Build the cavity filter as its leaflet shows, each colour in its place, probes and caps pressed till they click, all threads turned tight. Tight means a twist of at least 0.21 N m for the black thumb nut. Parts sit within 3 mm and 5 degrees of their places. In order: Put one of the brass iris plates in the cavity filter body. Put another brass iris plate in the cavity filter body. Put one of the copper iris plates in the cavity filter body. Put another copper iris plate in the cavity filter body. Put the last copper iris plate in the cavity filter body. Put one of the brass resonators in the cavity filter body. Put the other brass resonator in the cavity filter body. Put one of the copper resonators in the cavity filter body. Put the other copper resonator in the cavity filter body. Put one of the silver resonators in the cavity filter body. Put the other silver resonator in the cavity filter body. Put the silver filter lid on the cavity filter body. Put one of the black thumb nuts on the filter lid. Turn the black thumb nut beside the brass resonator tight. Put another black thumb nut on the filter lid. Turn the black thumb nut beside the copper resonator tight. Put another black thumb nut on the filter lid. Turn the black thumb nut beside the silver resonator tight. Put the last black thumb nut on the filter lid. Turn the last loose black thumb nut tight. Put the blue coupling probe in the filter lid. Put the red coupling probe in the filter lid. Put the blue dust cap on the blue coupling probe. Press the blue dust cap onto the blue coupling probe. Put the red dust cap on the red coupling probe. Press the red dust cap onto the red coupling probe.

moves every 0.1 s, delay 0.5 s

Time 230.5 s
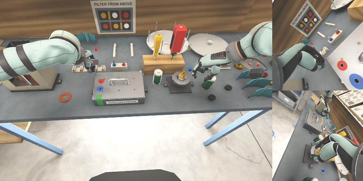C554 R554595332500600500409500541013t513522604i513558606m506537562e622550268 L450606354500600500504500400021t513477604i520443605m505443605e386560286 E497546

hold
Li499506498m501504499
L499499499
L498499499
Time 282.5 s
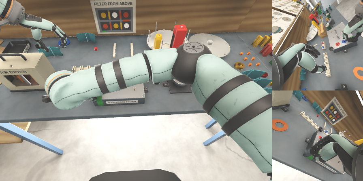C554 R455611322500600501513499599017t506525603i521555605m505553604e525554305 L424577352500600499413499451040t513487605i520434605m505434605e376544276 E497546

Rt506491501i500507500m501512500
Rt505495501m501508500
Rt503499500m500502500
Rt502500500m500499500
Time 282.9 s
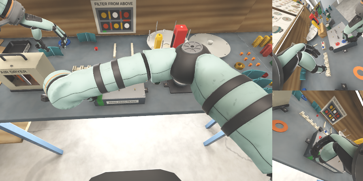C554 R455611322500600501514499599022t505522603i521558605m504556605e525554305 L424577352500600499413499451040t513487605i520434605m505434605e377545276 E497546

hold
Ri499500500
R501497499
R501492499
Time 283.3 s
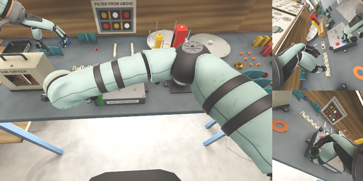C554 R455611322500600500513500599041t511513604i521565605m505567605e525554305 L424577352500600499413499451040t513487605i520434605m505434605e377544276 E497546

R501488499
R501488498
R501491498
hold
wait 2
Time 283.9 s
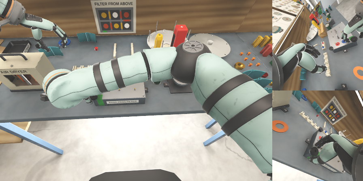C554 R455609322500600500513500599040t512513604i520566605m505566605e525553305 L424577352500600499413499451040t513487605i520434605m505434605e377544276 E497546

R515495501500499500500t500499500i500501500
R530492503500496500500
R542490505500494500500
R551488506500493500500
